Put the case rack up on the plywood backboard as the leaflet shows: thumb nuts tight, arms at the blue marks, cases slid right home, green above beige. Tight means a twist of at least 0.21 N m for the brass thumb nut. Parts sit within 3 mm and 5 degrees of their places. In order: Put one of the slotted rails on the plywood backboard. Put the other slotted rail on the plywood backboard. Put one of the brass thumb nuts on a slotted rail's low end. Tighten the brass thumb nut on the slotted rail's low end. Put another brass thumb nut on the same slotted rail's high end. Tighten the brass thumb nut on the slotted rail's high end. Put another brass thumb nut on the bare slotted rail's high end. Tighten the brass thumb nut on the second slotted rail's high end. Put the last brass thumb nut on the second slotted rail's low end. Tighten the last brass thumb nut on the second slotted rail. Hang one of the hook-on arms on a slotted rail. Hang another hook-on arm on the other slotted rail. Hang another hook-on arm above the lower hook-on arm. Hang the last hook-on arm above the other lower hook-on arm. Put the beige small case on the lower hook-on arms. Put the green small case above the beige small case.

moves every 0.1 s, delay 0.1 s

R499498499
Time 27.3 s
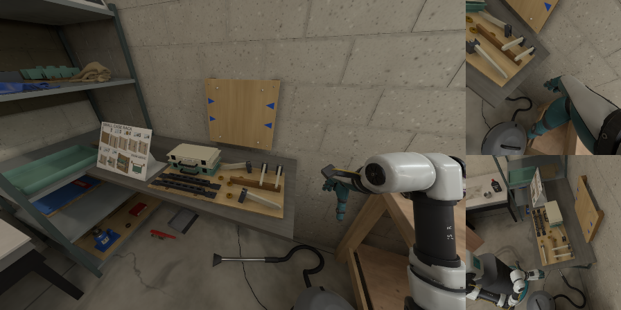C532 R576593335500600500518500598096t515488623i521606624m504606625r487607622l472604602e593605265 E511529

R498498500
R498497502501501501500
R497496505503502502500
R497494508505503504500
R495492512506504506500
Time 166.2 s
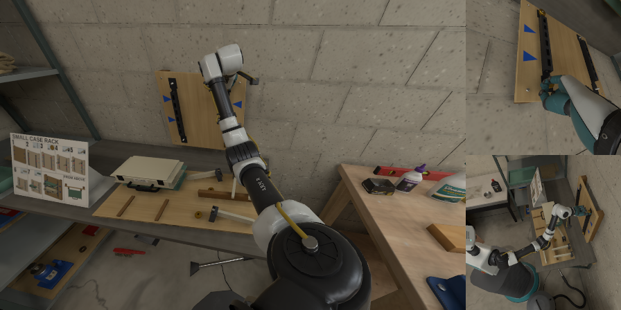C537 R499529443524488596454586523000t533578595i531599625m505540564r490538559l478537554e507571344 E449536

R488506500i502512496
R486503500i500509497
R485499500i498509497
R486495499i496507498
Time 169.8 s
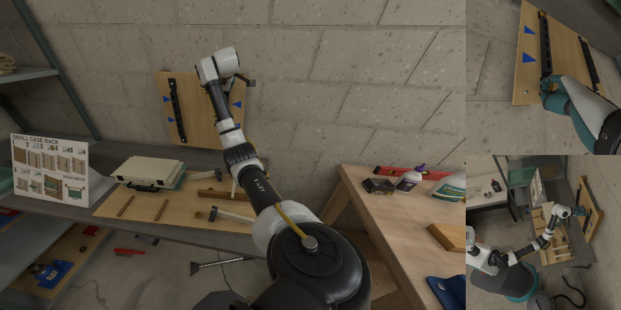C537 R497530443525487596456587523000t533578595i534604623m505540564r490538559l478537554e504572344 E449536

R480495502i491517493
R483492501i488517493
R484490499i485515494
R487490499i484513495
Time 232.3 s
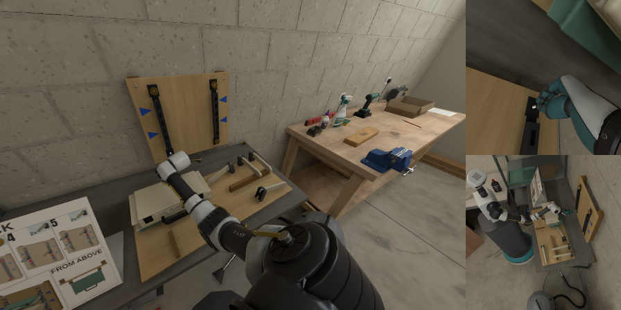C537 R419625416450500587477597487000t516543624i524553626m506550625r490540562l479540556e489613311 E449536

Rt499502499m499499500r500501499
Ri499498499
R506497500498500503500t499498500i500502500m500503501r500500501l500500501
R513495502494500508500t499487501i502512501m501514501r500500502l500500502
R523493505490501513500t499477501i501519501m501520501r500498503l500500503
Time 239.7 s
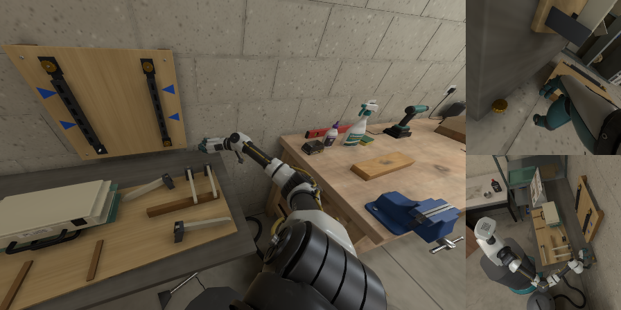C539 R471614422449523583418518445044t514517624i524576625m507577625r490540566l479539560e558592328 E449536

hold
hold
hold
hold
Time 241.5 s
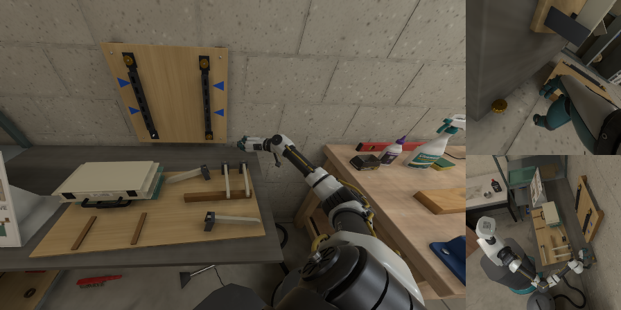C539 R521614422472524593407516468044t514517624i524576625m507577625r490540566l479539560e582591310 E463536

R523512496490509515500
R522512497491508514500
R516508497493507511500
R508504498496504506500
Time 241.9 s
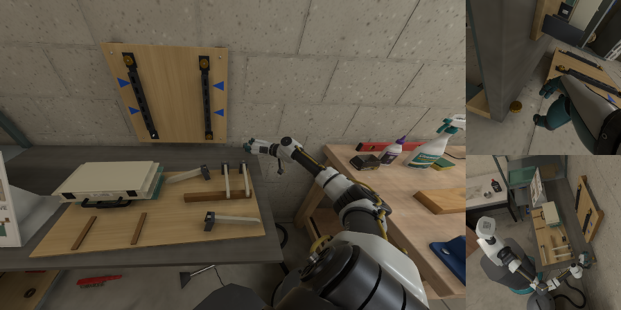C539 R530619422478531592403494478044t514517624i524576625m507577625r490540566l479539560e587587308 E463536

R503500498
hold
hold
hold
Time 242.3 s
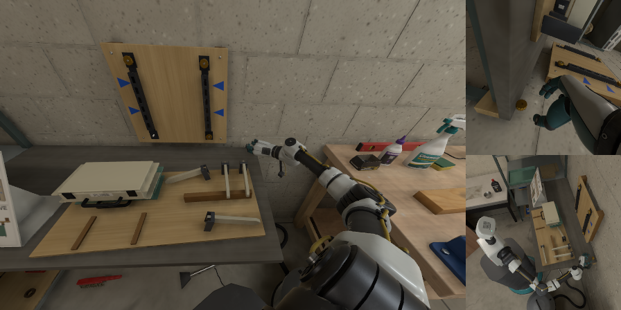C539 R532621421479534592402488482044t514517624i524576625m507577625r490540566l479539560e589585308 E463536

R497503501498503499500
R496506504497506498500
R494507506497508498500
R494505506497508498500
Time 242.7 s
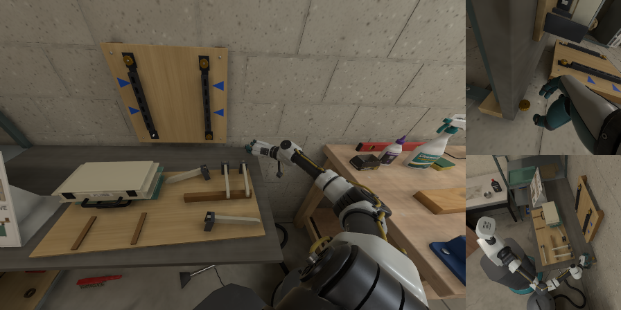C539 R532623423484536592401489487044t514517624i524576625m507577625r490540566l479539560e587588308 E463536

R494506506497508498500
R494505507497508498500
R495506508498508498500
R496507508498507498500
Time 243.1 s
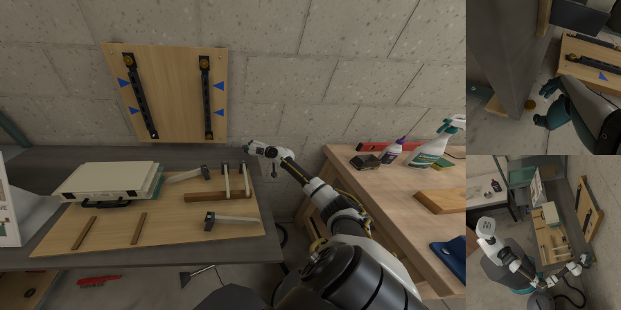C539 R530626426495541591400491498044t514517624i524576625m507577625r490540566l479539560e581597307 E463536

R498508508
R499507509500502499500
R500507509
R499506507
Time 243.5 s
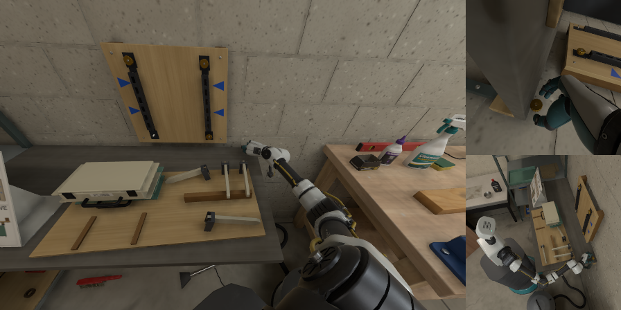C539 R530630430500542591400493504044t514517624i524576625m507577625r490540566l479539560e573602308 E463536

R499503503
hold
hold
hold
hold
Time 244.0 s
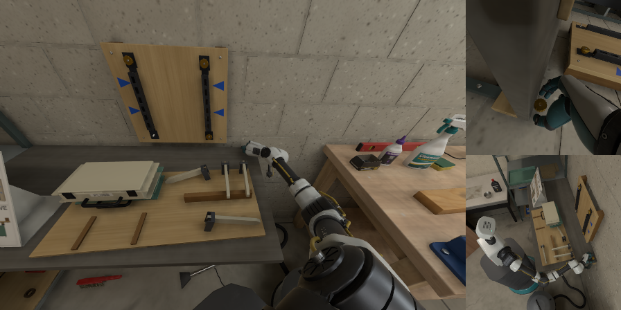C539 R530632432500542591400493504044t514517624i524576625m507577625r490540566l479539560e570603310 E463536

R499498500t501505500i500495500m500495500
R499498501500501500500
Ri500495500
Rt500504500i500495500m500495500
Ri500495500
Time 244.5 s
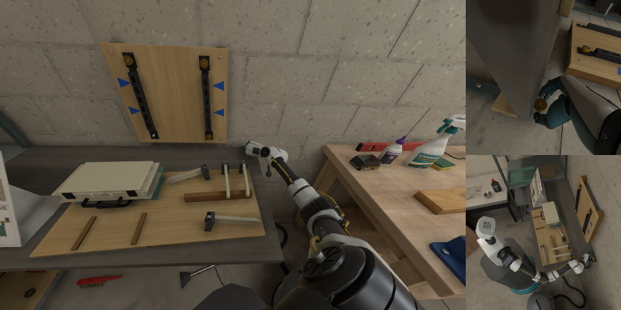C539 R529632433501542591400493504035t515521624i524571625m507572625r490540566l479539560e569604310 E463536

Rt500504500i500495500m500495500
Rt500504500i500495500m500495500
Rt500501500i500495500m500495500
Ri499499500m499500500
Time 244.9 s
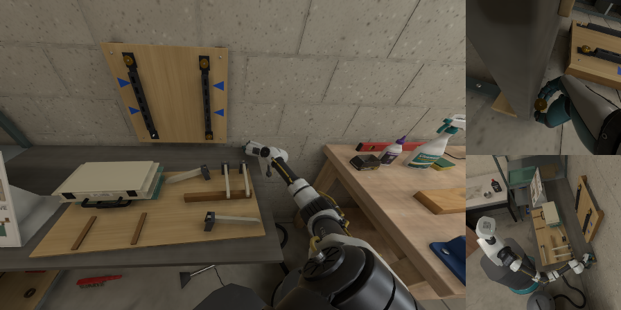C539 R530632433501542591400493504027t515524624i524566626m507567625r490540566l479539560e569604310 E463536

Rt501510498i499496499m500497499r500500499l500500499
Rt502520495i498492497m500494497r500500497l500500497
Rt502526492i498488496m500489495
Rt502524493r500500497l501500497
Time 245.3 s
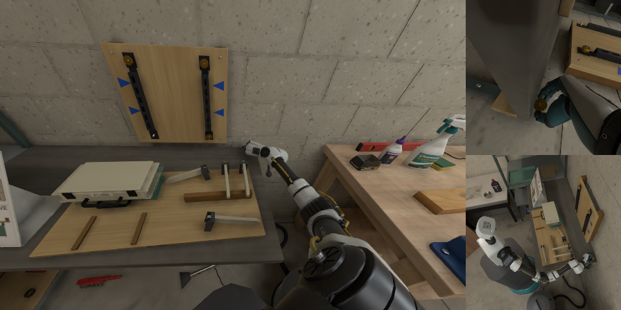C539 R530632433501542591400493504025t515525624i524565626m506565625r490540565l479539558e569604310 E463536

R499491496t502517495i499490497m499492497r500500497l501501497
R499479493t502516496
R501465487500500499500r500500497l500500498
R502455479499500498500m500493498r500500497l500500498
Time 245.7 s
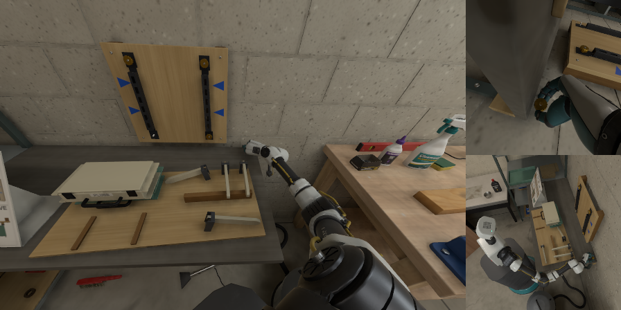C539 R530629432501542591400493505023t515526624i524565625m506564624r490540561l479540555e571603310 E463536

R503454476496498492500t502519495i498489497m500492498l500500498
R504458480493495484500t503522493i498488496m500491497r500501498l500501498
R506467487491494479500t503524492i498487496m500490496
R507474492491493478500r500501499l500501499
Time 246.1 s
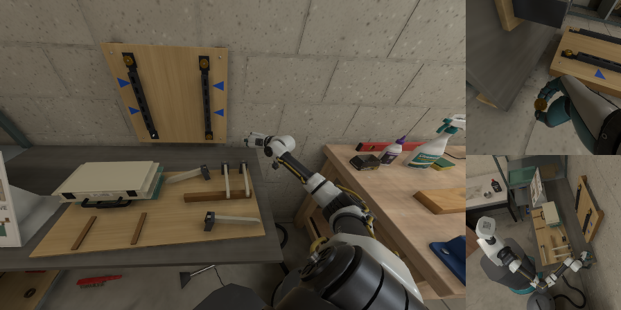C539 R531613424504547588400504502023t515526624i524565625m506564625r490540558l479540552e583593309 E463536

R506481494492494482500r499501499l500501499
R506484495493495486500
R504489495495497491500
R502493497498499495500r500501499
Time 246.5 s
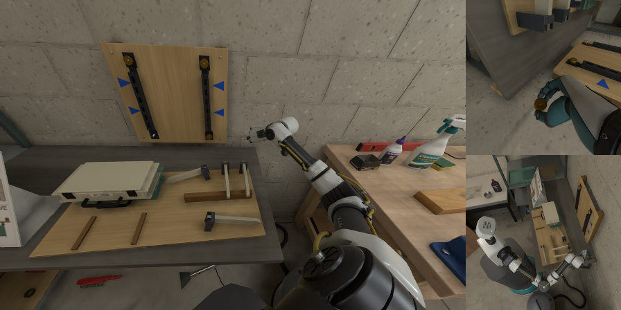C539 R534606421509555583405530491022t515527624i524565626m506564625r490541557l478541551e581588313 E463536

hold
hold
hold
hold
B502503500
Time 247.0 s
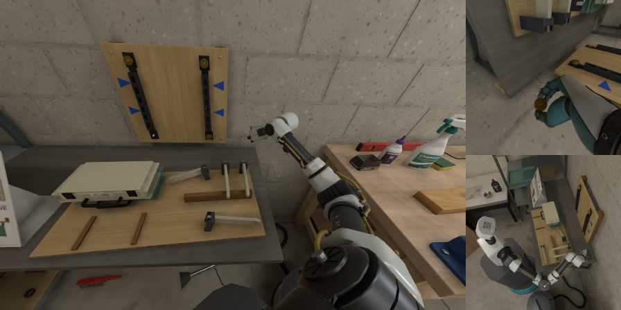C539 R535605421511556582406534490022t515527624i524565626m506564625r490542556l478541551e579589314 E463536

R499498498 B504510500
B508517500
B511525500
B514531500
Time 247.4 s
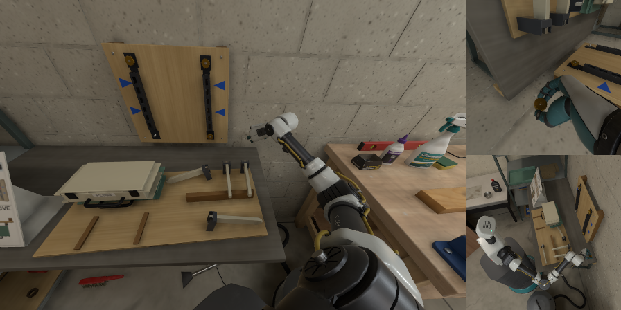C539 R534605421511556582406533490022t515527624i524565626m506564625r490542556l478541551e577589314 E463536

B517538500
B520543500
B522549500
B523553501
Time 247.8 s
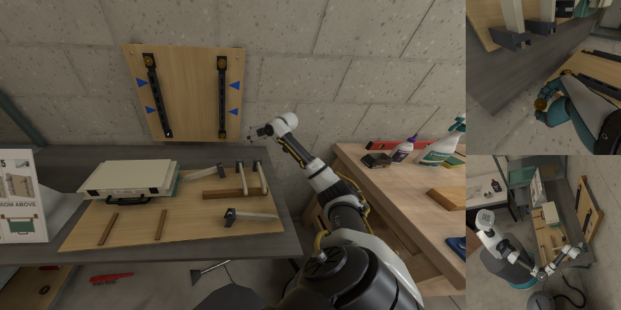C539 R534605421511556582406533490022t515527624i524565626m506564625r490542556l478541551e578589314 E463536

B526558501
B527560500
B529564500
B530566500
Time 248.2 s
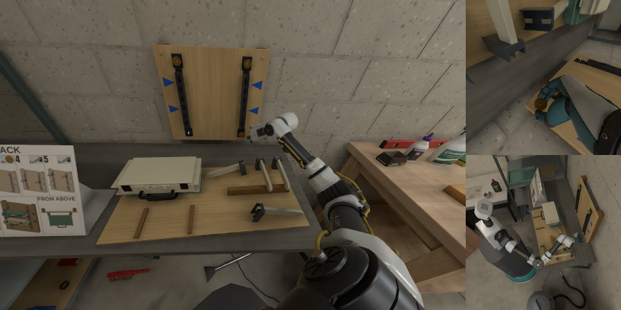C539 R534605421511556582406533490022t515527624i524565626m506564625r490542556l478541551e578589314 E463536

B531568500
B530567501
B529566501
B530566500
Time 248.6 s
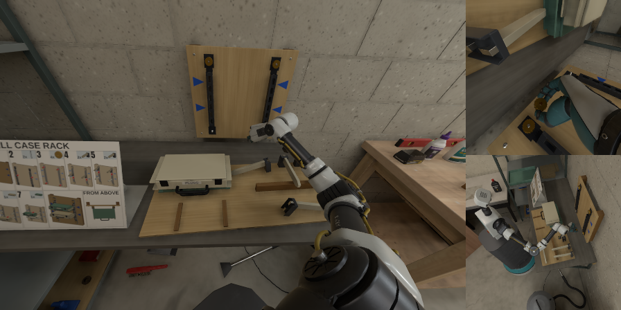C539 R535605421511556582406534490022t515527624i524565626m506564625r490542556l478541551e579589314 E463536

B529564500
B527561500
B526557500
B524553500
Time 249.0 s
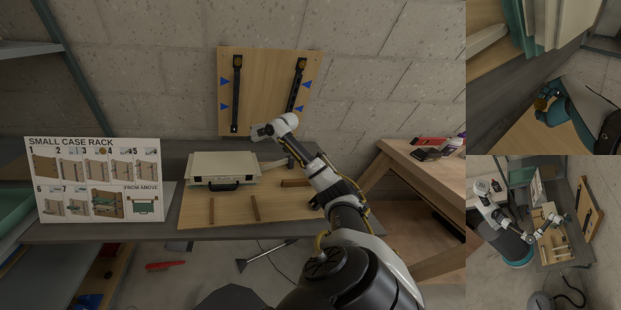C539 R535605421511556582406534490022t515527624i524565626m506564625r490542556l478541551e579589314 E463536

B522549501
B519544501
B517537500
Rt504523493i497486495r500501500 B514531500
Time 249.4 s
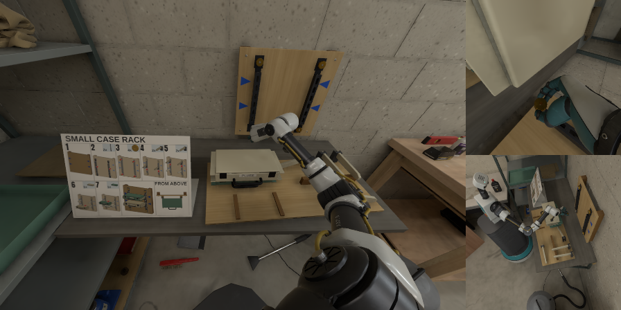C539 R535605421511556582406534490022t515527624i524565626m506564625r490542556l478541551e580589314 E463536

B511524500
B508517500
B504509500
hold
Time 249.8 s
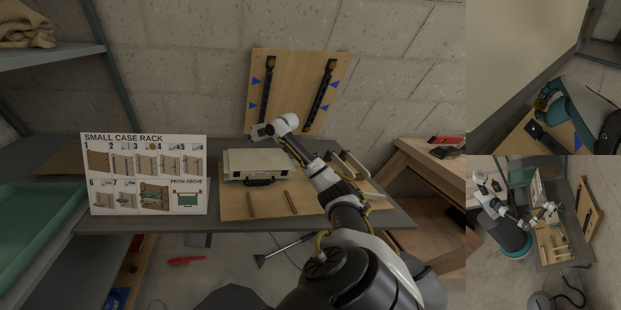C539 R535605421511556582406534490023t516527624i524565625m506564625r490543556l478541551e580589315 E463536

hold
hold
hold
Rt501523493m500491497
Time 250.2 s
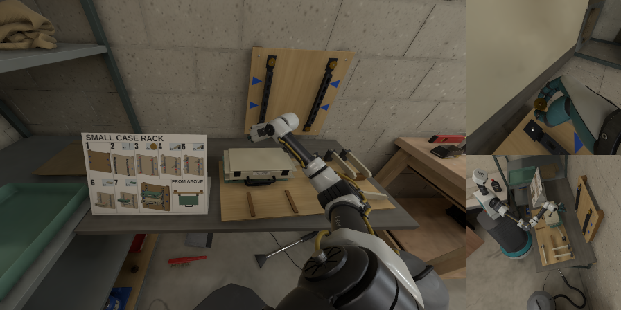C539 R535605421511556582406533490023t516526624i524565625m506563625r490543556l478541551e579589314 E463536

hold
hold
hold
hold
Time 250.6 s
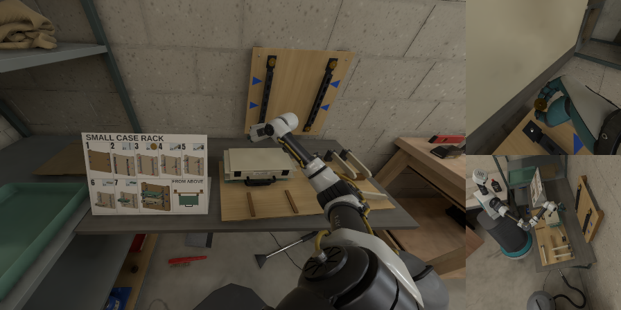C539 R534605421511556582406534490023t515526624i524565625m506564625r490543556l478541551e579589314 E463536

hold
hold
R503498509503499496500
R508498521505497491500
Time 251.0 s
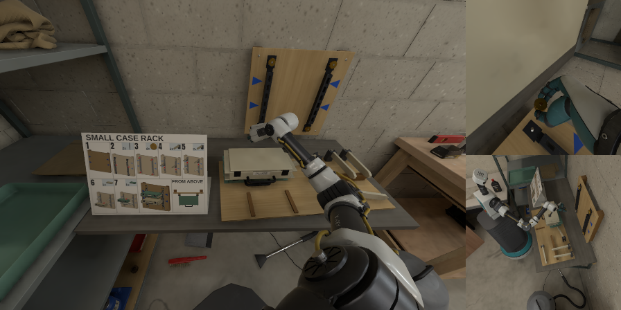C539 R535605421511555582406534490023t515526624i524565625m506564625r490543556l478541551e579589314 E463536

R512500532507496486500
R514501536508495484500
R512503531508496486500
R509502522506497489500
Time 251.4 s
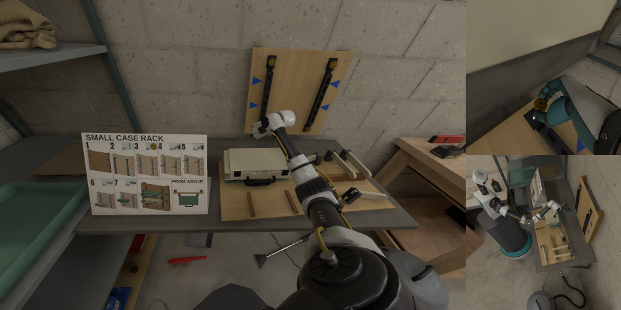C539 R540605435515545588415551489023t515526624i524565625m506564625r490543556l478541551e565592321 E463536

R506500512504498493500
R503498505
R502498500501500499500
hold
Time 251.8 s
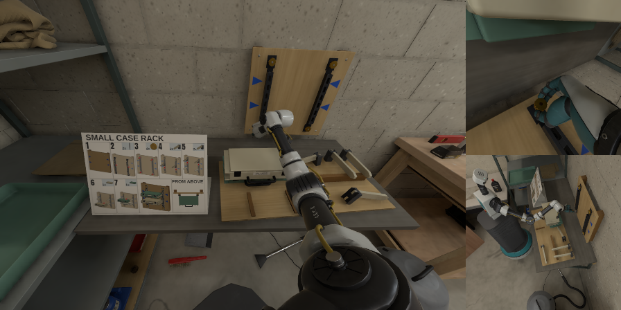C539 R542606440516540590419558489023t515526624i524565625m506564625r490543556l478541551e558591324 E463536

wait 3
R500498498501500500500
R500498499502500500500
R500498499503500500500
R500498500504500500500
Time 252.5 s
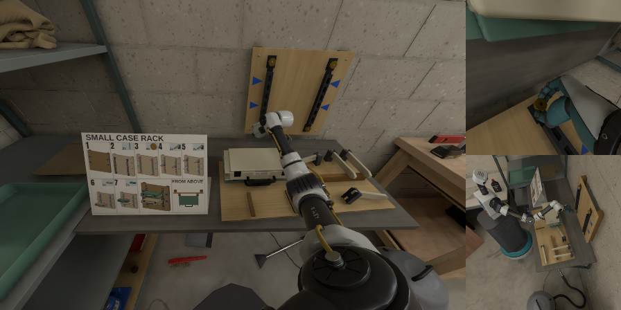C539 R542606440516538591419558490023t515526624i524565625m506564625r490543556l478541551e558592324 E463536

R500498499504499500500
R500498499504499500500
R500498499503500500500
R500499500503500500500
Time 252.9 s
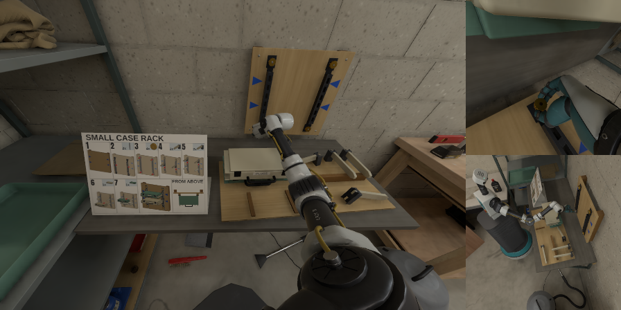C539 R542606441516533593419559492023t515526624i524565625m506564625r490543556l478541551e560593323 E463536

R499498500504499500500
R499498500504499500500
R500498500503500500500
R500498500503500500500i499487496m499490496
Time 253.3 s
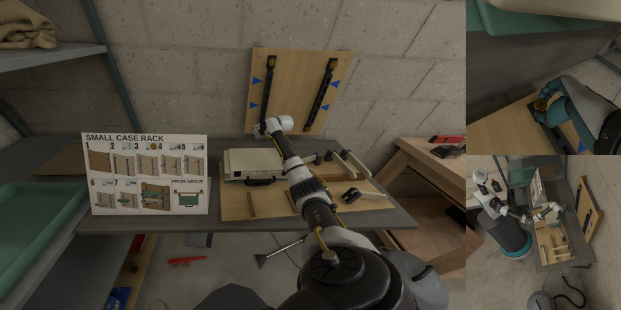C539 R542606441515529595419559495023t515526624i524565625m506564625r490543556l478541551e561594322 E463536

R500499501503500500500
R500498503
R500498504
R499497504501499500500
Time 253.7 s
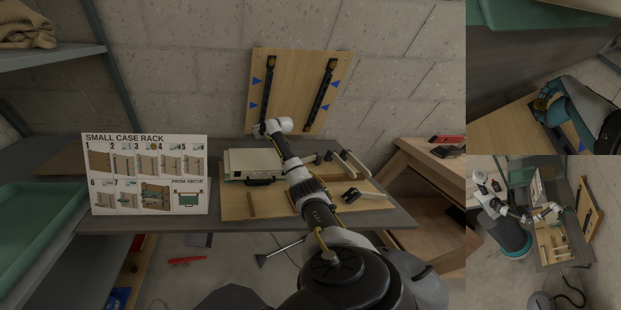C539 R542606443515526595419559496022t515527624i525565625m506563625r490543556l478541551e560594322 E463536

R499498504
R500497505501500500500
R500497504
R499498504
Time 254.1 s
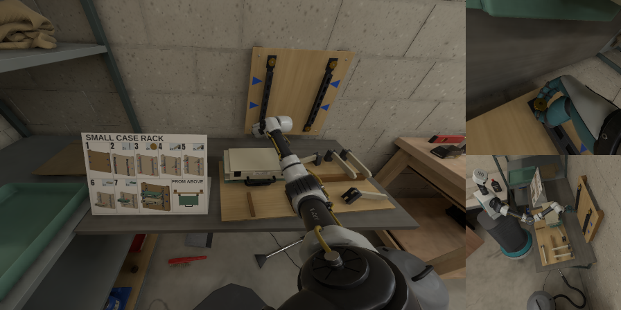C539 R542606446515525596419559497022t515527624i525565625m506563625r490543556l478541551e558593323 E463536

R499498503
R500498503
hold
R500499499500500500500
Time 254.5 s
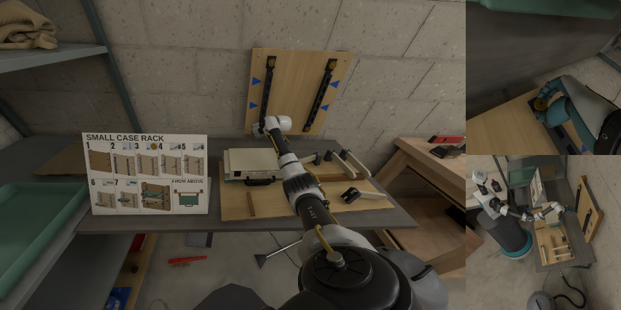C539 R542606447515526596419559496022t515527624i525564625m506563625r490543556l478541551e555592325 E463536

hold
hold
R499498500
Rt503524492i497487496m500492497
hold
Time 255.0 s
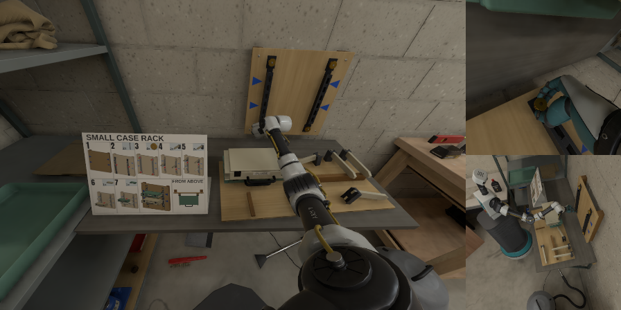C539 R542606447515526595419559496022t515527624i525564625m505563625r490543556l478541551e556592325 E463536

Rt503520494i497489497m500493497
R499498501t501509498i499495499m500497499
R499498502t500499500i500501500m500501500
Rt500497500i501503500m500503500
Rt500495500i501504500m500505500
Rt500491500i500510500m500513501r500498503l500500502
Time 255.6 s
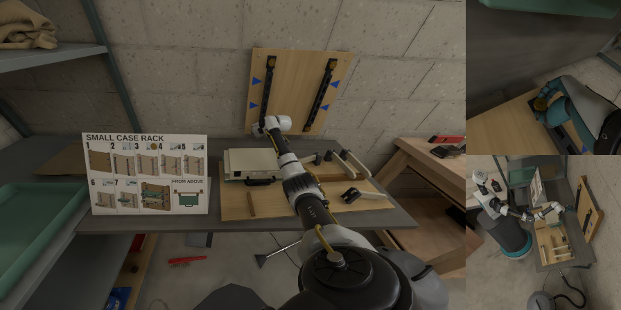C539 R542606447515526595420559496025t515524624i525566625m506563624r490543556l478541551e555592325 E463536

R500498499t500493500i499508500m500515502r500497504l500499503
R501496490501500499500t500497500m501516503r500498506l501498506
R501494478501500498500i499501500m501503501r500500504
R501492475504498492500t500501500m501498500r500500503l500500503
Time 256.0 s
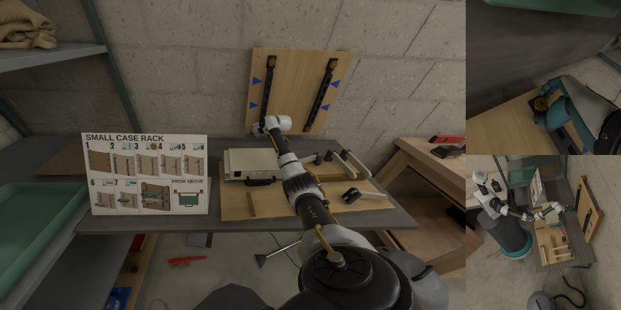C539 R542606446515525596420559497044t515517624i525575625m506578625r490540560l478540554e556592324 E463536

R500491480507495486500r500500502l500500502
R500492486509493480500r500500502l500500502
R501491490510493477500r500500502l501499502
R501491492511493476500r500500502l500500501
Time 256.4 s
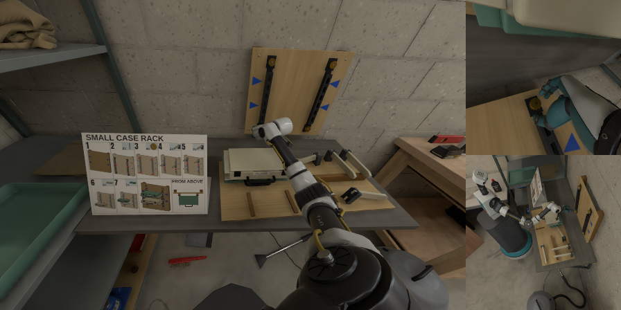C539 R542603439513515598431573498043t515518624i524575626m507576625r490540564l479540558e565597318 E463536

R501491494511493477500l500500501
R502491497511494479500
R503492500511495481500
R502494502509496484500
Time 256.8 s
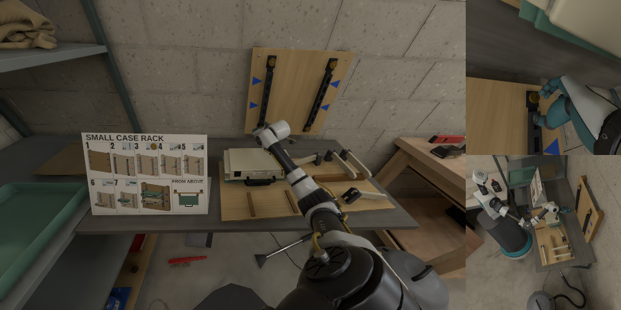C539 R543600437505497600457590505043t515518624i524575626m507576625r490540566l478539560e568600315 E463536

R502496502507497488500
R501496501504498493500
hold
hold
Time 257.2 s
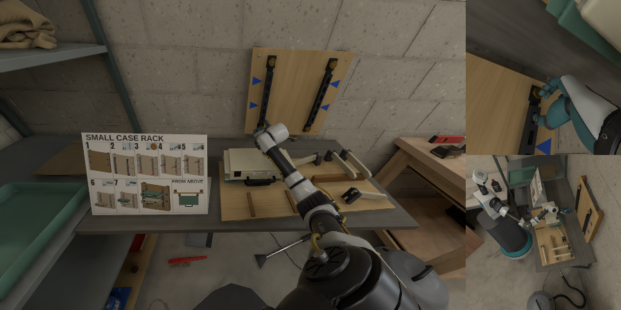C539 R543598438499487599474596513043t515518624i524575626m507576625r490540566l478539560e567601314 E463536

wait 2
Rt502501500i500502500
Rt523513499i501515500m500509502r500500502
Rt546534489i502538494m500528503r499502525l500499510
Rt550554472i502556479m499560490r495537552l494515537
Rt528564458i502552472m498562479r493590539l484555541
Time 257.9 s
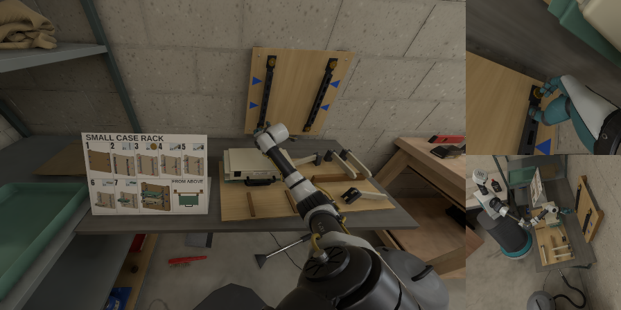C539 R544598438499487599474596513045t539530624i525592625m507587628r490539572l479539562e567601314 E463536

Rt496557459i500529479m498545476r494596509l480578518
Rt485534475i500510490l483565491
Rt492511491i500500499l495532483
Rt497498504i501497502m499483512r500499500
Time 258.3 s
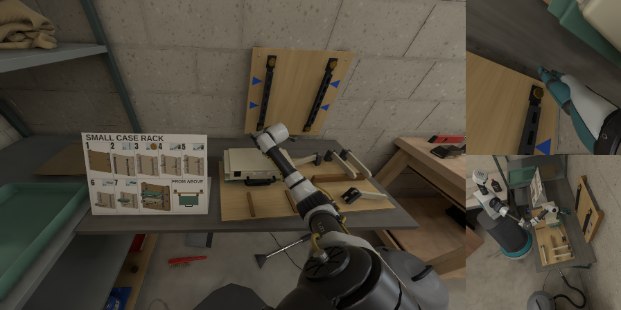C539 R544598438499487599474596513030t562600576i526640602m505650606r483635607l459611596e567601314 E463536

Rt494490512i502486511m500429520r502457517l503488508
Rt484484517i503482513m500395487r506410499l511442513
Rt477483515i502480512m501414449r506409460l518420483
Rt480487507i501486506m500459442r504445439l515437456
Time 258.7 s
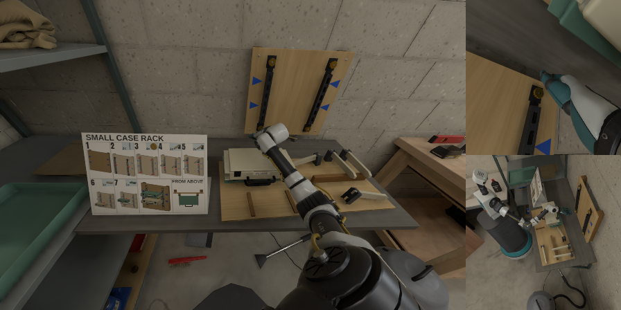C539 R544598438499487599474596513000t553593587i528624615m505581624r486592621l463599601e567601314 E463536

Rt489492503i500493502r501485459l510476455
Rt496497500i500499499l504498481
Rt499498500m500500496r500501494l501501495
R499497501501501500500t499499501i501503498l500500497
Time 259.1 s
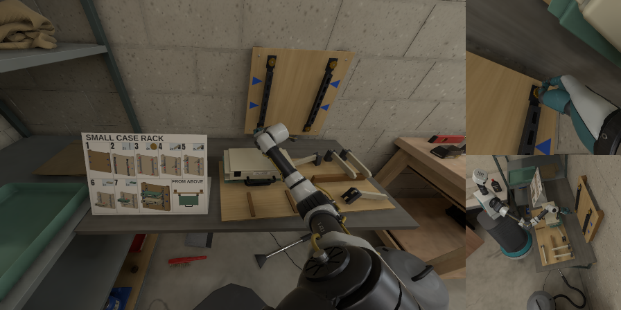C539 R544598438499487599474596513000t534579595i528607624m505540566r490537563l478537557e567601314 E463536

R500497505t499499500i501504498r500501497l500501498
R499497510r500500499l500500498
R499497512
R499497512
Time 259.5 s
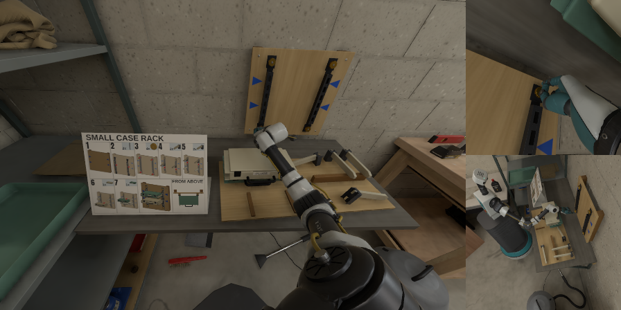C539 R544598441500486599474596514000t533578595i528606624m505540564r490538559l478538555e564601315 E463536

R500497509
R497495505i500504497
R492490501i500503497
R489486499i500503497
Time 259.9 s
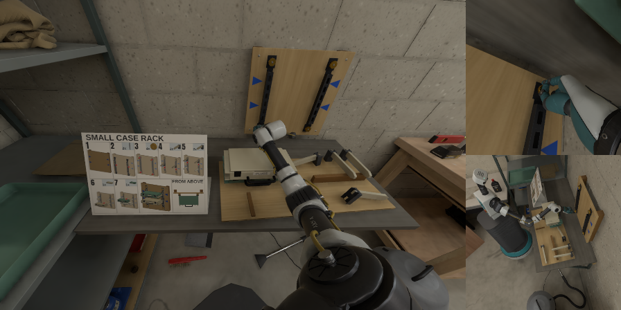C539 R543598445500486599474596513000t532578595i529608623m505540564r490538558l478537554e558600318 E463536

R491483499i499501497
R495483498
R499484498i500499499
R502485498
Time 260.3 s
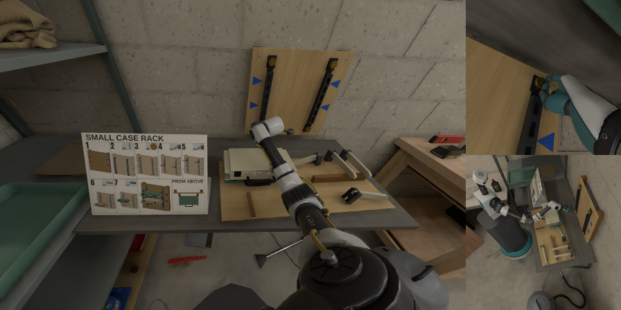C539 R540593445500486599474596513000t532578595i528614618m505540564r490538558l478537554e556599320 E463536

R505486498
R508488498i502494503
R511491498i503493503
R513494498i503493503
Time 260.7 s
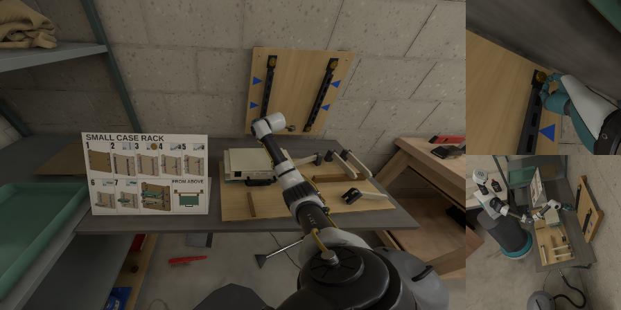C539 R541588445500486599473595514000t532578595i525616617m505540564r490538558l478537554e557598321 E463536

R515499499i505493503
R515503500i507494503
R513508500499501498500i509498502
R508511500i506498501
